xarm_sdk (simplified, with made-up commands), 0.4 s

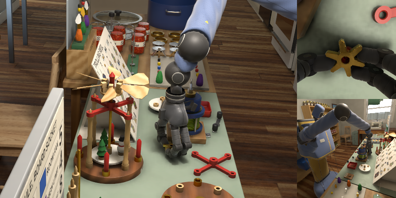R 701 231 12, 0 0 -100, -59 81 0, 27, tips 0 -29 159, 15 24 160, -15 17 160. Base. Camera 643 1600 807, 9 -91 -41, -99 -13 7
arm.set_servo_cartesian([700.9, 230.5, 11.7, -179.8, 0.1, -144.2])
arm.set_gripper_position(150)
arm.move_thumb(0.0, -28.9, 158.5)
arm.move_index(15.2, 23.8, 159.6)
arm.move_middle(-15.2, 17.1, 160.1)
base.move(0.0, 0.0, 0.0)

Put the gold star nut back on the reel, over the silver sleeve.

arm.set_servo_cartesian([701.4, 229.8, 26.8, -179.8, 0.1, -144.2])
arm.set_gripper_position(52)
arm.move_thumb(0.0, -16.9, 153.8)
arm.move_index(15.2, 13.3, 156.5)
arm.move_middle(-15.2, 6.3, 154.9)
